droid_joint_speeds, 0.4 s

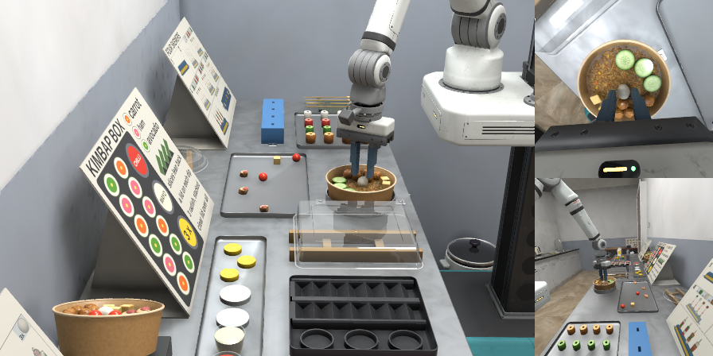R joints -51 39 109 1 31 -10, 381 416 75, 1 1 -100, 88 -48 1, 24. Torso joints 539. Base. Camera 558 1808 664, 2 -92 -40, -100 -2 0

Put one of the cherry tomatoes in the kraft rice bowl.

[0.37, -0.11, 0.14, 0.02, -0.01, 0.05, 0.73, 0.000, 0.000, 0.000, 0.000]
